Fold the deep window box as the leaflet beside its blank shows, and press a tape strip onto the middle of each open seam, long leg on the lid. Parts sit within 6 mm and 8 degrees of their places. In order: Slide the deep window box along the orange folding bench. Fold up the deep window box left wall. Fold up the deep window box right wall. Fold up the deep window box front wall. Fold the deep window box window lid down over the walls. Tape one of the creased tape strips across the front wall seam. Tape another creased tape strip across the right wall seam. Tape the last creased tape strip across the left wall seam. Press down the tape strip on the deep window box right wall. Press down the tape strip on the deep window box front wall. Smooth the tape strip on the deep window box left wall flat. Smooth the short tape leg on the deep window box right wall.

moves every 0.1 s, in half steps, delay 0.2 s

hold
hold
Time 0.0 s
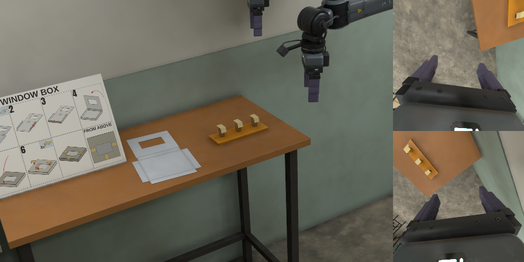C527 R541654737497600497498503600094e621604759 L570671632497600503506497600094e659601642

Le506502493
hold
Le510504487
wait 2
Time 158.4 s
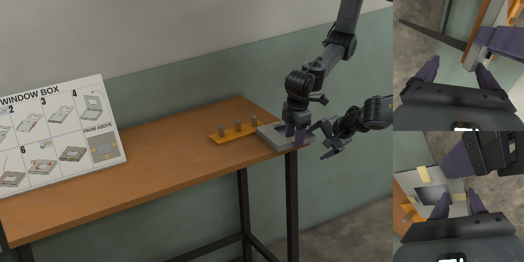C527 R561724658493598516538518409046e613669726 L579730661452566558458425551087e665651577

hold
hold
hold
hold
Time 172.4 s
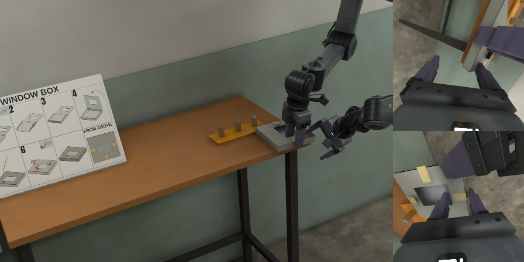C527 R561724658493598516538518409046e613669726 L579730661452566558458425551087e665651577

R504478494495500498500 L498500501
R503480492492504497500 L498496501499498498500
R504488494496520500500 L499496503499488498500
R503496492497540503500 L501498506499480498500
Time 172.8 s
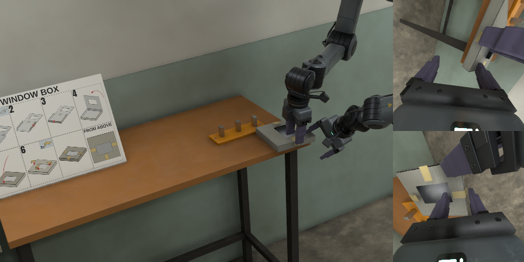C527 R561720658494599515538516409046e614669726 L579730661452566558458425551086e664651577

R505502491495558504500 L504500509500474500500
R506502489494572505500 L504500509500468500500
R507502486494578507500 L503500507500470500500
R507502486494578507500 L501500508498476501500
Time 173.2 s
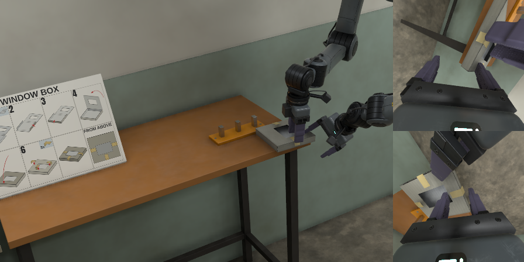C527 R562719656496599512511513401046e614669724 L579729662446567551451426545086e668654578

R505502487494578507500 L501502502498486501500
R505502487494576507500 L503502501
R504502485494576507500 L501504497
R504502485494576507500 L502506499
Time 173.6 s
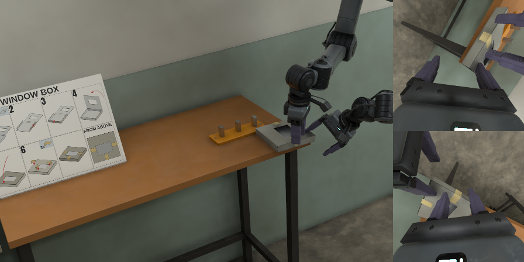C527 R564719653498599510452507413046e612668722 L580729663438567540443426536086e673657582

R504502489495564504500 L502508499
R504502494497548503500 L504510498
R503500497499526503500 L504510498
hold
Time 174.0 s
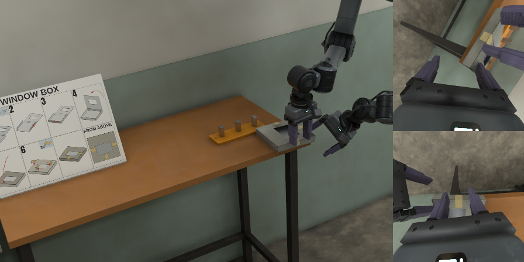C527 R565720650498600507411501455046e611668719 L580730663437566540444425536086e673658582

R500500500500500500500
hold
hold
hold
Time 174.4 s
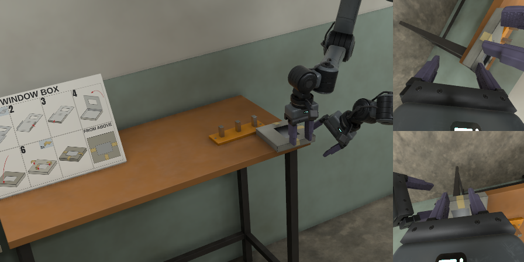C527 R565720650497600507408500462046e610668719 L580730663437566540444425535086e673658582

hold
hold
hold
hold
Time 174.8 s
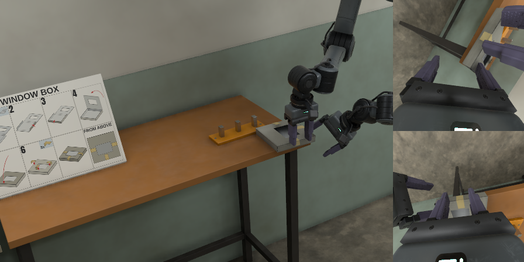C527 R565720650497600507408500461046e610668719 L580730663436566540444425535087e673658582

hold
hold
hold
hold
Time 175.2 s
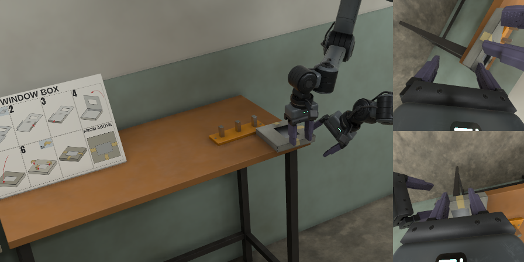C527 R565720650497600507408500461046e610668719 L580730663436566540444425535087e673658582

hold
hold
hold
hold
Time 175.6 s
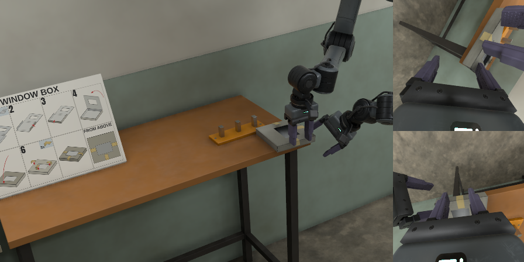C527 R565720650497600507408500461046e610668719 L580730663436566540444425535087e673658582

hold
hold
hold
hold
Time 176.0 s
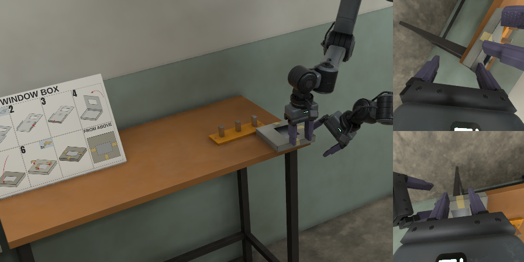C527 R565720650497600507408500461046e610668719 L580730663436566540444425535087e673658582

hold
hold
hold
hold
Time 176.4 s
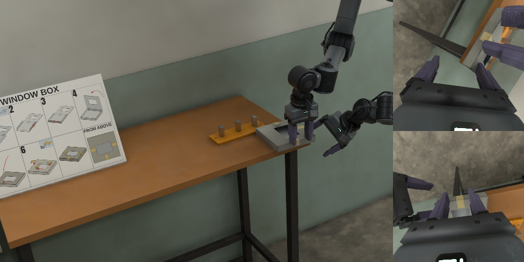C527 R565720650497600507408500461046e610668719 L580730663436566540444425535087e673658582

hold
hold
hold
hold
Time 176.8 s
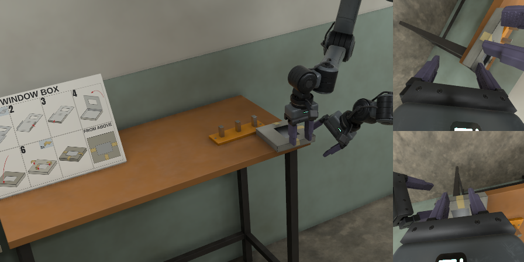C527 R565720650497600507408500461046e610668719 L580730663436566540444425535087e673658582

hold
hold
hold
hold
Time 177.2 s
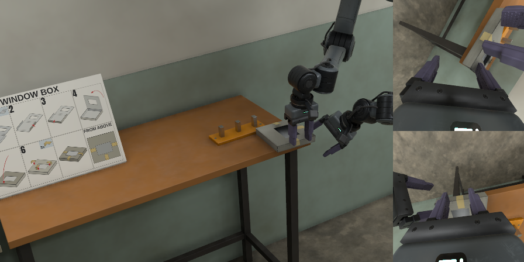C527 R565720650497600507408500461046e610668719 L580730663436566540444425535087e673658582

hold
hold
hold
hold
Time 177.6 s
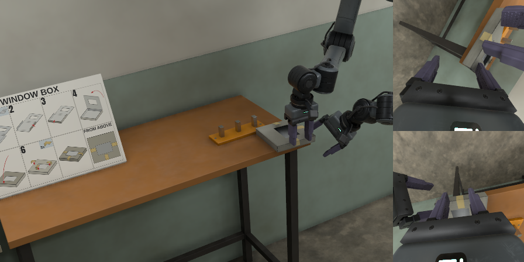C527 R565720650497600507408500461046e610668719 L580730663436566540444425535087e673658582

hold
hold
hold
hold
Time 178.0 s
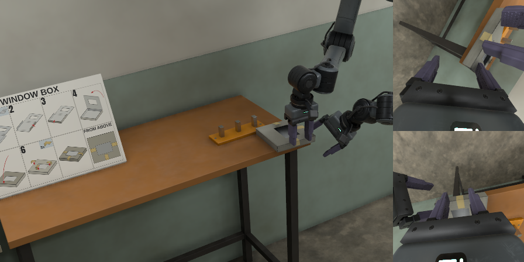C527 R565720650497600507408500461046e610668719 L580730663436566540444425535087e673658582

hold
hold
hold
hold
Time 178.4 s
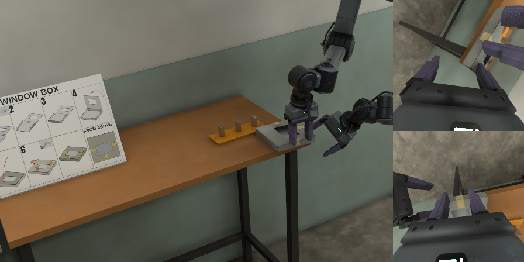C527 R565720650497600507408500461046e610668719 L580730663436566540444425535087e673658582

hold
hold
hold
hold
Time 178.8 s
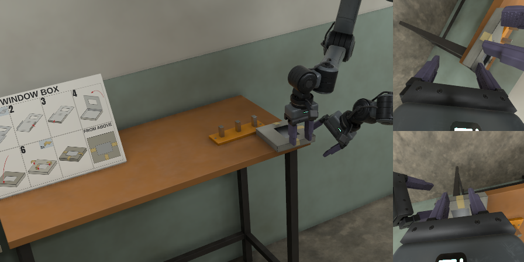C527 R565720650497600507408500461046e610668719 L580730663436566540444425535087e673658582

hold
hold
hold
hold
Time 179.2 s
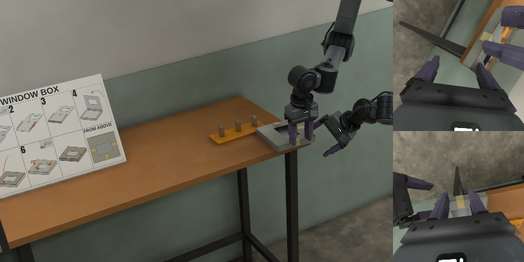C527 R565720650497600507408500461046e610668719 L580730663436566540444425535087e673658582

hold
hold
hold
hold
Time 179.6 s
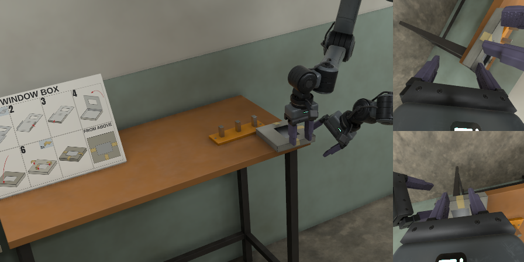C527 R565720650497600507408500461046e610668719 L580730663436566540444425535087e673658582

hold
R500512500500502500488
R498522501
R498526501500502500500
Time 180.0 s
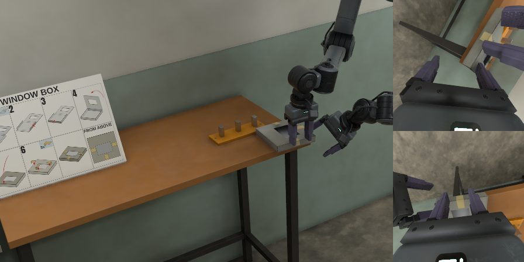C527 R565720650497600507408500461046e610668719 L580730663436566540444425535087e673658582

R499524503
R500520504
R500512504
hold
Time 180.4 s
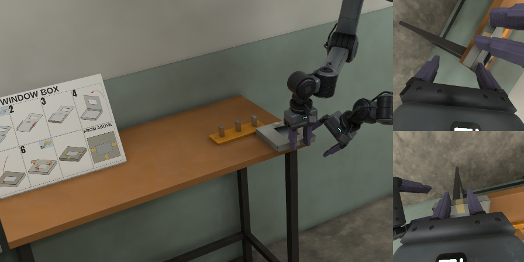C527 R564725650497600507407500463034e613668717 L580730663436566540444425535087e673658582

R501500502
hold
hold
hold
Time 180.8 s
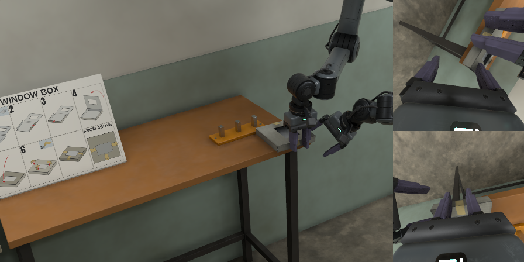C527 R564726650497600507407500463034e614668717 L580730663436566540444425535087e673658582

hold
hold
hold
hold
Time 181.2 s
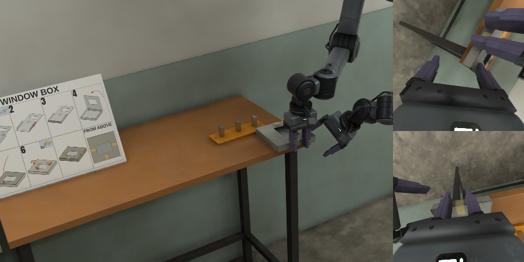C527 R564726651497600507407500463034e614668718 L580730663436566540444425535087e673658582

hold
hold
hold
hold
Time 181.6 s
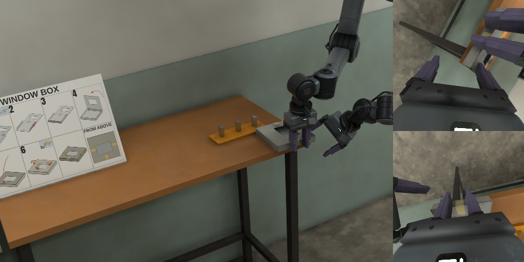C527 R564726651497600507407500463034e614668718 L580730663436566540444425535087e673658582

hold
hold
hold
hold
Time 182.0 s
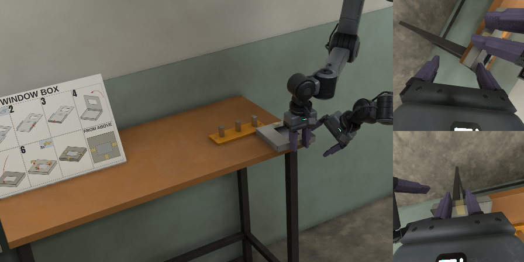C527 R564726651497600507407500463034e614668717 L580730663436566540444425535087e673658582

hold
hold
hold
hold
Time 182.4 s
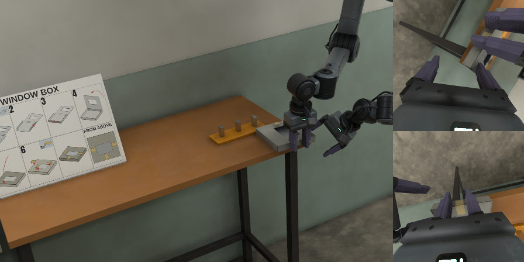C527 R564726651497600507407500463034e614668718 L580730663436566540444425535087e673658582

hold
hold
hold
hold
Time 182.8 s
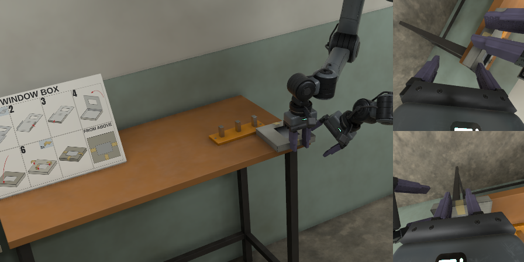C527 R564726651497600507407500463034e614668718 L580730663436566540444425535087e673658582

hold
hold
hold
hold
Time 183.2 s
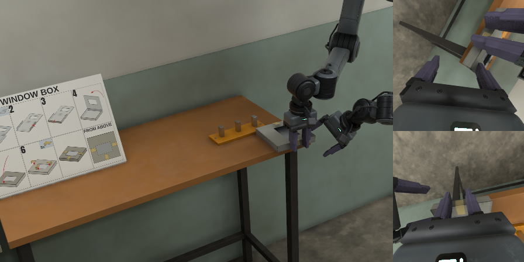C527 R564726651497600507407500463034e614668718 L580730663436566540444425535087e673658582

hold
hold
hold
hold
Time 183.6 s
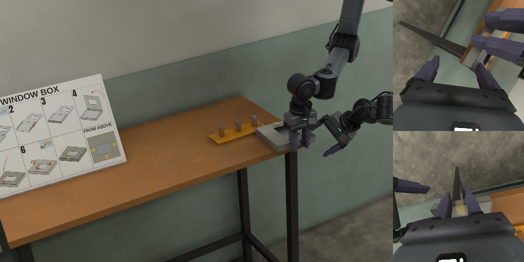C527 R564726651497600507407500463034e614668718 L580730663436566540444425535087e673658582

hold
hold
hold
hold
